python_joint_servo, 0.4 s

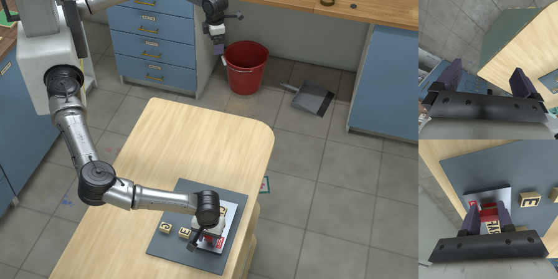R joints 84 83 -100 73 -86 74 -70, 420 -691 925, 1 0 -100, -86 51 0, 35. L joints 97 12 -86 71 95 -98 59, 600 19 1122, 0 0 -100, 0 -100 0, 94. Torso joints 418. Camera 260 -1530 2368, 13 65 -75, 98 -21 -1
right.servo_j([1.465, 1.447, -1.745, 1.267, -1.494, 1.294, -1.230])
right.gripper.move(0.035)
left.servo_j([1.701, 0.206, -1.496, 1.231, 1.658, -1.709, 1.037])
left.gripper.move(0.094)
torso.move(0.418)

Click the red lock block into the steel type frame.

right.servo_j([1.451, 1.441, -1.750, 1.262, -1.489, 1.276, -1.233])
right.gripper.move(0.000)
